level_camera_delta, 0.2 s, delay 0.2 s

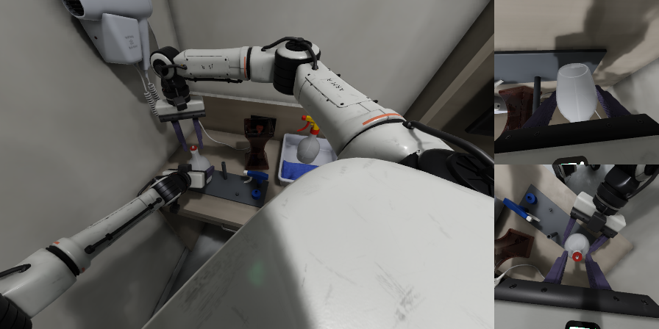R -192 376 455, 0 100 0, -97 0 -25, 44. L -193 498 459, 7 56 83, -100 0 8, 89. Base. Head -47 46. Camera 566, 0 72 69, 100 0 0

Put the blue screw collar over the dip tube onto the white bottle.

R568469474500500500503 L500501500500500500490 B500500500 E501500
